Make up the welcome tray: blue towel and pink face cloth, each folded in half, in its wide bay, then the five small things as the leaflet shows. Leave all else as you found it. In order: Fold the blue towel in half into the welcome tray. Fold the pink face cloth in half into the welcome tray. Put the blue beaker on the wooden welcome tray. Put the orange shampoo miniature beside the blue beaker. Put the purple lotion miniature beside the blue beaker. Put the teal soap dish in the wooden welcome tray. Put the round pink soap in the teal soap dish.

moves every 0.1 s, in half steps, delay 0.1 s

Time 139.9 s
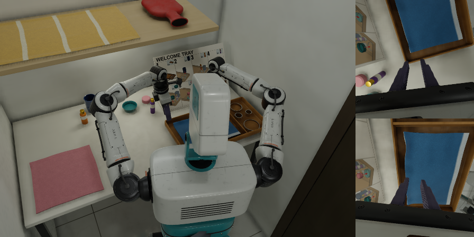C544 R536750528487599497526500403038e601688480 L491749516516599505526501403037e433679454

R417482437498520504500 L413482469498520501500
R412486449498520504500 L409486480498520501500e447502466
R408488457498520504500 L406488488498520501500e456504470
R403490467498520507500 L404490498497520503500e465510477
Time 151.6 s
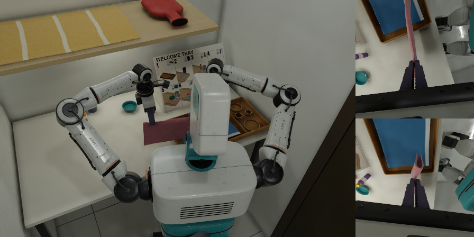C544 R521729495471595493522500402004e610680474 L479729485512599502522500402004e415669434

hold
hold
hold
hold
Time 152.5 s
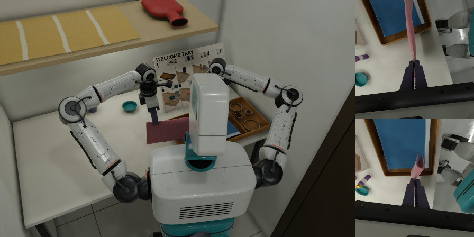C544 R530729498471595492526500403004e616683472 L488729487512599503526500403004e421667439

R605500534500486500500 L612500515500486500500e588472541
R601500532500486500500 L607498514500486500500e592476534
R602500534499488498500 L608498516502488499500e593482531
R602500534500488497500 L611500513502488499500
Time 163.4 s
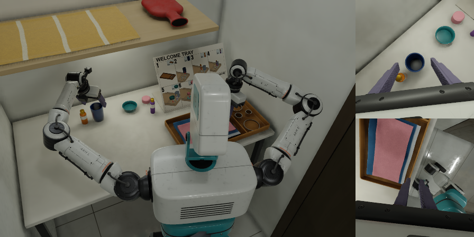C544 R554727486488599491558500419025e628683464 L404752538508589544599500484092e400693432

L503552521
L503548516
L500544513
L501526507
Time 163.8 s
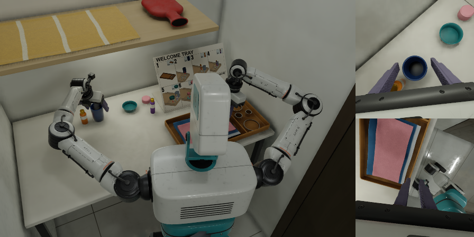C544 R554727486488599491558500419025e628683464 L404762541508589544599500484092e401698436

hold
L500500500
L500500500500500500460
L500500500500500500460
L500500500500500500460
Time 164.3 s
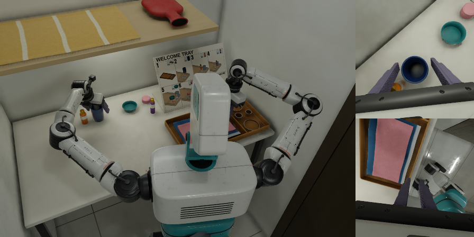C544 R554727486488599491558500419025e628683464 L405762541508589545599500484092e401698436

L500500500
L500500500500500500460
L500500500500500500460
L500500500500500500490
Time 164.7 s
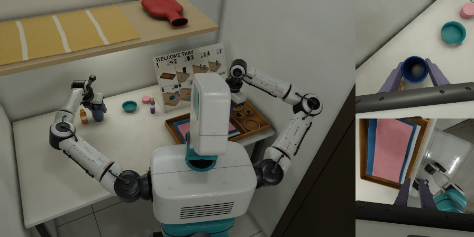C544 R554727486488599491558500419025e628683464 L404762541507589545599500484063e401698436

L500500500500500500490
L500500500500500500490
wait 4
L500458500
L503418500e510464499
L516406494
L531428484500498500500
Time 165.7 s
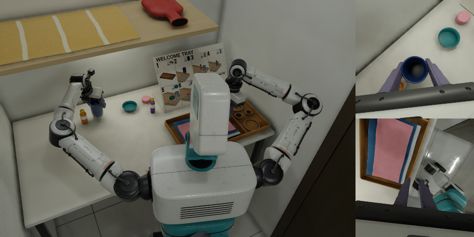C544 R554727486488599491558500419025e628683464 L407747540507589545599500484063e402692436

L558456472500496500500
L578478462500496500500
L594492462499494498500
L603498467499494498500
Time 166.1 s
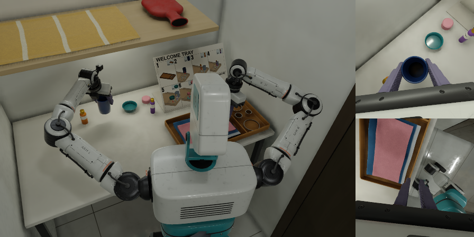C544 R554727485488599491558500419025e628683464 L421742534505589545599500488063e401687430

L607500474499496498500e516472507
L609498480499496498500
L612498486500496500500
L603500488500496500500
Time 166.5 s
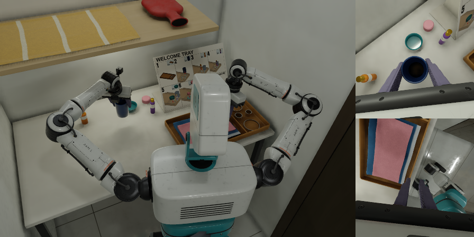C544 R554727486488599491558500419025e628683464 L445742529504589545600500492063e406681433

L564500492
hold
hold
hold
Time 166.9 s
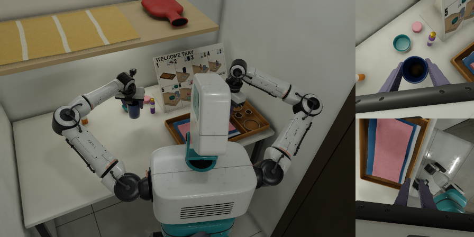C544 R554727486488599491558500419025e628683464 L453742528504589545600500492063e408680436

hold
B500500494
L500498500 B501500483
B503500471
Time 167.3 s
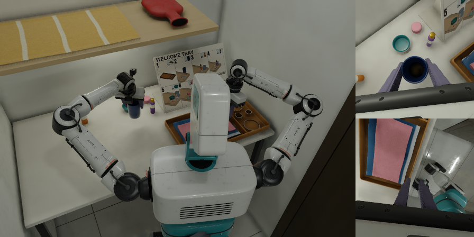C544 R556727485488599492556500417025e630683462 L456742530505589545600500490063e409680438

R503500500 L504498502 B504500460
B504500450
R502500499 B504500441
R502500499e502494496 L502498499 B505499434
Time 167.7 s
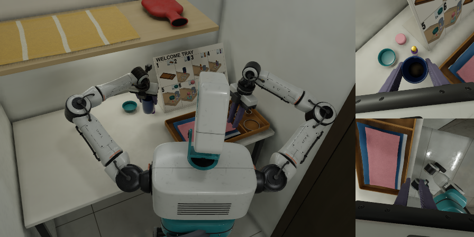C544 R570727481487599493544500410025e640683448 L478742540511589544597500476063e418680457

B506499428
B506500424
L500500500 B506500423
B506500424
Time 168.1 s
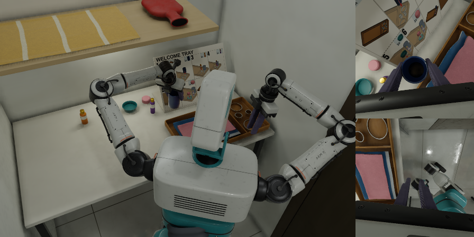C544 R592727470485599497520500402025e650683422 L518742550522589540588500452063e436679482

B506499426
B506499429
B506500435
B505500443
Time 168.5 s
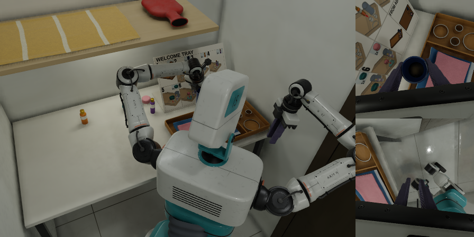C544 R607727458485599500501500400025e655683397 L549742551529589535577500437063e459679501

B504500452
B503500462
B502500473
R498500501 L497500500 B501500485
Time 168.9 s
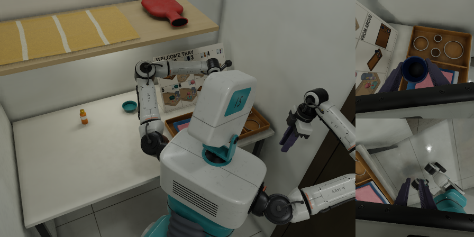C544 R614727449485599502488500401025e655683383 L569742548533589531569500427063e473679510

R498500501 L496498501
hold
hold
R500500500
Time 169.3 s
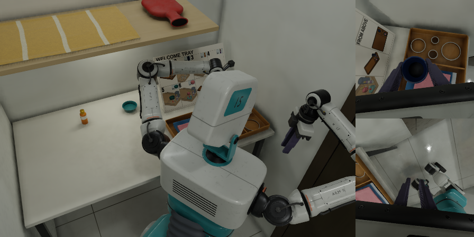C544 R614727449485599502488500401025e655683382 L569742548533589531568500427063e473679510

hold
hold
L528500518
L557498536
L569500544
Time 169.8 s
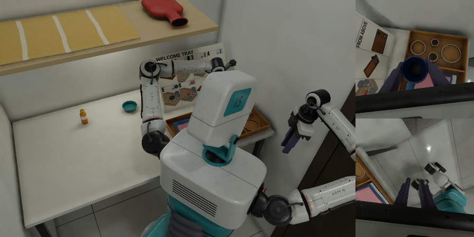C544 R614727449485599502488500401025e654682382 L575742552533589530568500427063e480680512

L569500544
L565502542
L558510537
L542530527
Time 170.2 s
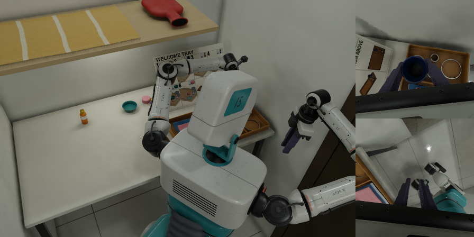C544 R614727449485599502488500401025e654682382 L589744561533590530568499427063e497683512

L523548517
L508546509
L501536502
L499530498
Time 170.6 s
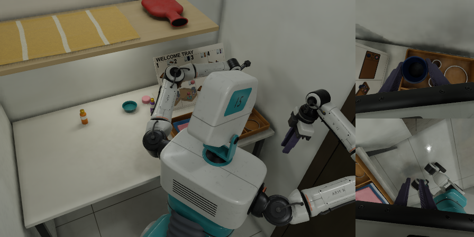C544 R614727449485599502488500401025e654682382 L592753563533589531568500427063e500688513

L499530498
L500528500
L500526500
L500516500e503500500
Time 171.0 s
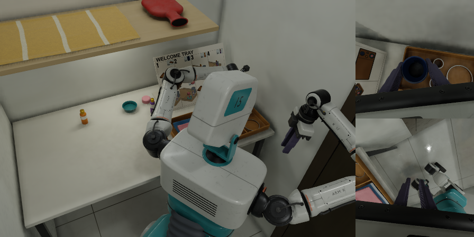C544 R614727449485599502488500401025e655683382 L592759563533589531568500427063e500691514

hold
L500498500
hold
L500500500500500500513
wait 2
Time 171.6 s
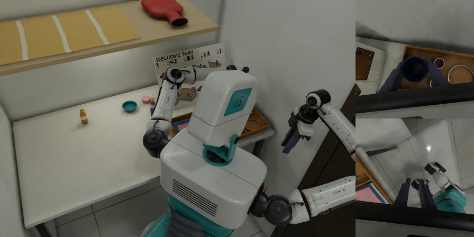C544 R614727449485599502488500401025e655682382 L592760563533589531568500427063e500690514

hold
hold
hold
L499496498
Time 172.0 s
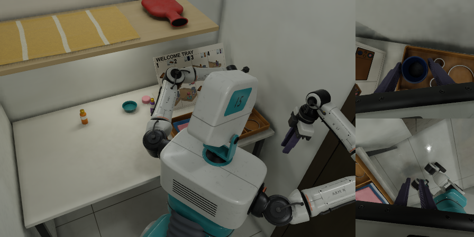C544 R614727449485599502488500401025e655682382 L592760563533589531568500427076e500690514

L495464497
L491428492
L480418488500498500500
L466430487500496500497
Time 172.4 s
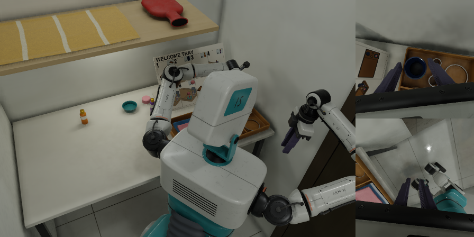C544 R614727449485599502488500401025e655682382 L590748561533589531569500427076e497685513

L439456487500494500500
L412480483500490500500
L397494480502486499500
L391500480500486500496e398492485
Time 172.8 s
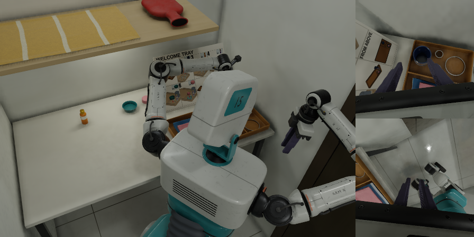C544 R614727449485599502488500401025e655682382 L572741558532588535574500433073e479680512

L389502481500486500500e399500481
L389502481500486500497e398508476
L387502481500486500500
L387502481500486500500
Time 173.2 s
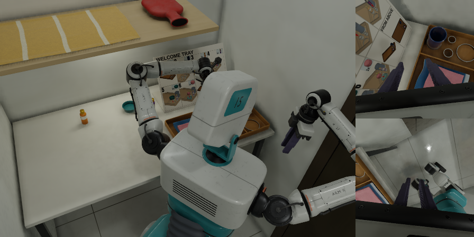C544 R614727449485599502488500401025e655683382 L545741553529587540581500442065e456682507

L388504483500484500500
L388504485500484500495e413560466
L387502488501486502500e418572462
L386502492501486502500
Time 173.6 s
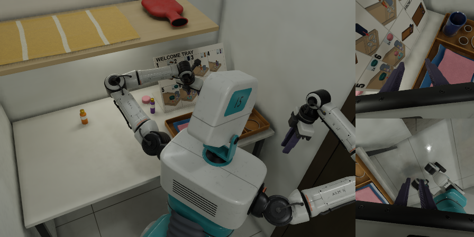C544 R614727449485599502488500401025e655683382 L521742550525586544587499451060e436695499

L385504495500484500500
L387504500500484500500
L385506504501486502500
L385506506501486502500
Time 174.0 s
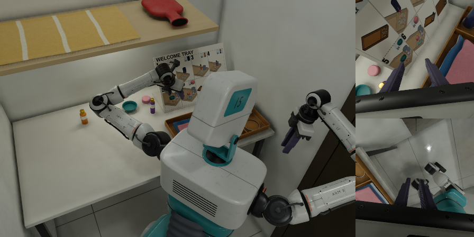C544 R614727449485599502488500401025e654683382 L500742550522585547591499459060e423714488

L384506509500484503500
L384506512500484503500e485566458
L384506515501486502500
L385508516501486502500
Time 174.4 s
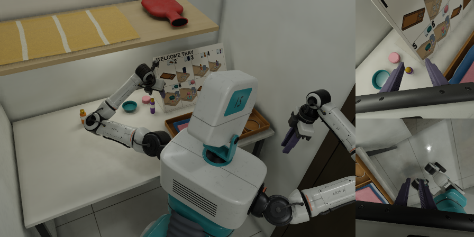C544 R614727449485599502488500401025e655682382 L475743553517585550595499469060e419730477

L384508515501484502500e486530456
L384504515501484502500e489524462
L384504515501484502500e494526468
L385506516501486502500e496522474
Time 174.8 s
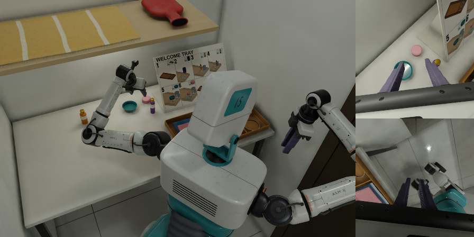C544 R614727449485599502488500401025e655683382 L450744556512584553598499479060e417736469

L385506516501486502500e496516477
L394506514501486502500e497510484
L434502509501490502500
L476500502
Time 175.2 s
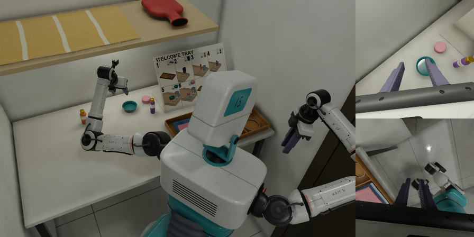C544 R614727449485599502488500401025e654683382 L430745559507584554599499488060e416738466

hold
L500500500
B500500501
B500500510
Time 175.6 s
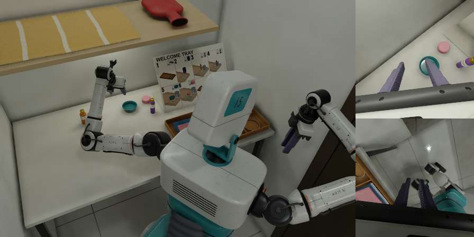C544 R614727449485599502488500401025e655683383 L429745558506584554599500489060e416738466

B500500527
R498500501 L497502500 B500500544
B500500556
R498500501 L497500500 B500500562
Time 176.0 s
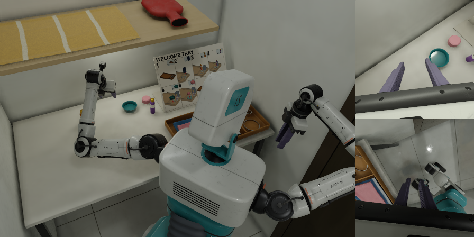C544 R607727459485599500500500400025e655683398 L410745546500584555600500500060e409738452

B500500560
B500500551
B500500537
B500500518
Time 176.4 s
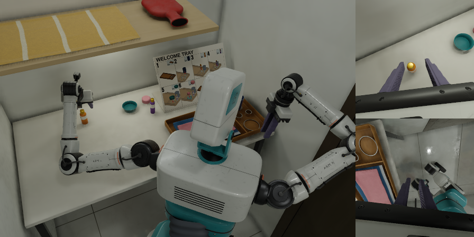C544 R597727471486599497516500401025e653683418 L388745526492584554599500516060e401738433

R502500499 L503500500
L504500502
R502500499
hold
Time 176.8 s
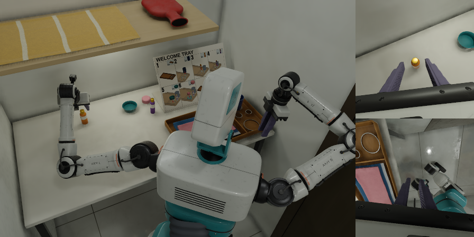C544 R596727471485599498516500401025e653683418 L388745525491584554599500517060e401738432

hold
L499528514
L496556527
L495564525e505516490
L497554518e506518492
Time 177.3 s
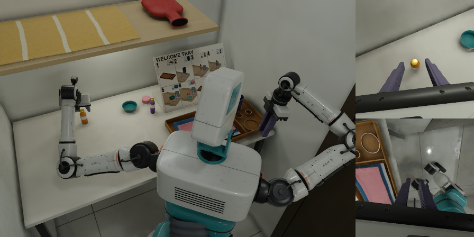C544 R596727471485599498516500401025e653683418 L388753529491584554599500517060e401740431

L499546517e505514490
L499542514e503510492
L498528507
hold
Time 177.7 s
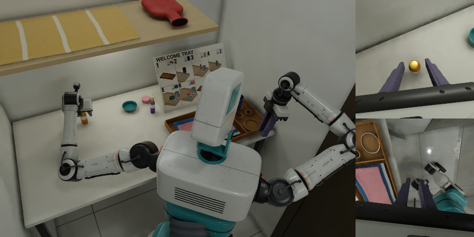C544 R596727471485599498516500401025e653683418 L387763532491584554599500517060e402742429

L500500500
L500500500500500500460
L500500500500500500460
L500500500500500500460
hold
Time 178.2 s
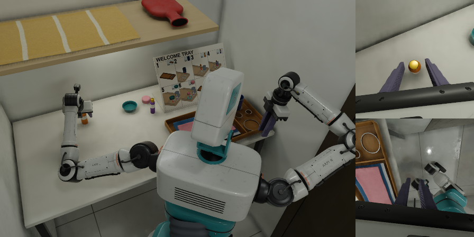C544 R596727471485599498516500401025e653683418 L387764532491584554599500517057e402742429

L500500500500500500460
L500500500500500500465
hold
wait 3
L500456500
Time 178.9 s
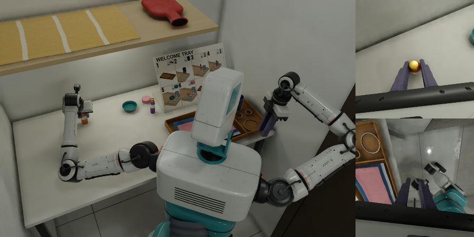C544 R596727471485599498516500401025e653683418 L387763532491584554599500517030e402742429

L501416502e491470529
L513406502e490464538
L525420502500502500500e493470532
L551446504500506500500e495478522
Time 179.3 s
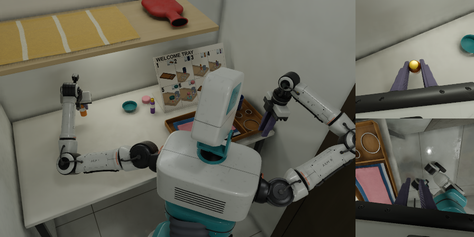C544 R596727471485599498516500401025e653683418 L391744532492583554599500516030e400735436

L579470506500510500500e497486515
L599488508500510500500e499488514
L610496509500512500500e499488514
L614500508500512500500e499484517
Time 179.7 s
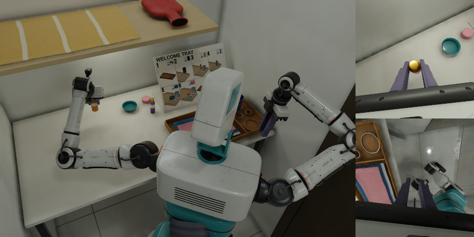C544 R596727471485599498516500401025e653683418 L410742534495583555600501509030e400732439

L614500508499512498500e498478523
L614500508500514497500e499470527
L614500508500514497500e499464530
L614500508499514498500e501456538
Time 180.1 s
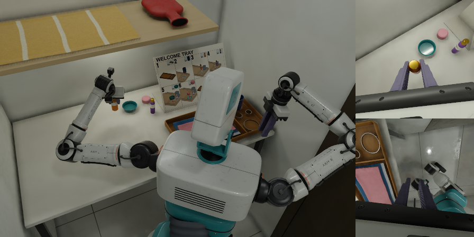C544 R596727471486599498516500401025e653683418 L435742535500584555600500500030e400726445

L613498509500512500500e505450546
L613500509502512499500
L614500508502512499500
L614500508500514497500
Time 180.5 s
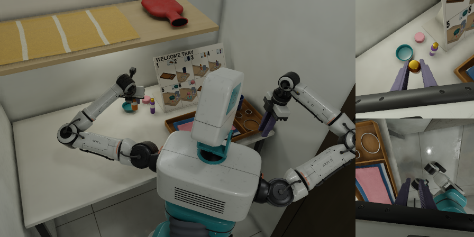C544 R596727471486599498516500401025e653683418 L463742537505584555599501490030e402713456

L614498508500514497500
L613498509499512498500
L613498509500512500500e550428565
L614498510502514499500e559428560
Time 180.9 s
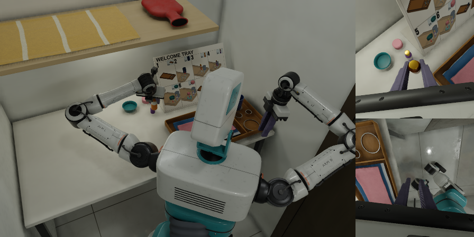C544 R596727471486599498516500401025e653683418 L487742538510584554598501481030e411697470

L614498508502514499500
L614498508500512497500
L614498510500512497500
L614496510502514499500e583460551
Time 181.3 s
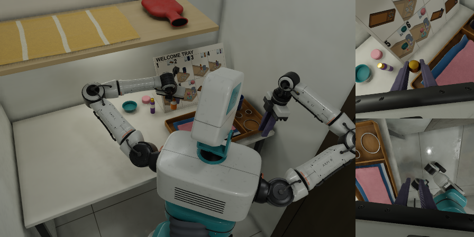C544 R596727471486599498516500401025e653683418 L509742540514584552596500473030e427685483

L613498509502514499500e587464544
L613496509502512499500e589472540
L606498510502512499500e585482535
L566498507
